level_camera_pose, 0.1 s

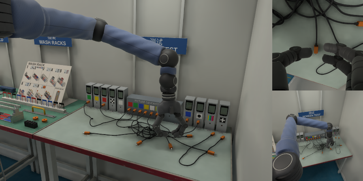R 167 493 869, 8 99 -11, 99 -7 12, 23, tips 0 -23 159, 15 21 160, -15 22 161. Base. Camera 543, 0 30 95, 100 -2 0
R542623467508599489599493512023t500500500i500500500m500500500 B500500500

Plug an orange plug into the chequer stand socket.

R542628465508599489599493512023t500501500m500501500
